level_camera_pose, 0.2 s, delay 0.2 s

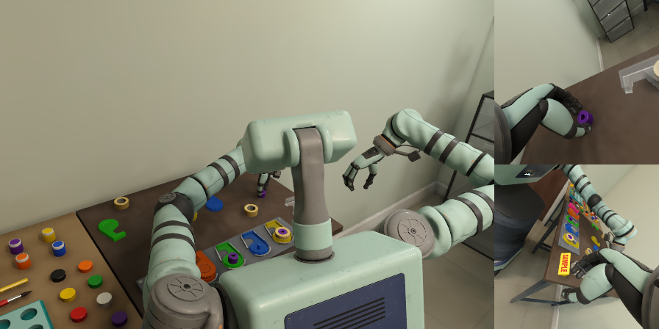R 345 567 920, 0 100 0, -98 0 -18, 30, tips 12 18 105, 18 61 105, 3 60 106. L 86 663 1026, 0 100 0, -33 0 -94, 27, tips 13 -19 105, 18 -59 105, 3 -58 105. Base. Camera 689, 3 49 87, 100 -6 0
R586642480500600500402500482030t500500500i500500500m500500500 L522666506500600500467500406027t500500500i500500500m500500500 B500500500

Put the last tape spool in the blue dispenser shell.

Rt500499500m501501500 L522667506500600500467500406005t500495500i500506500m500505500
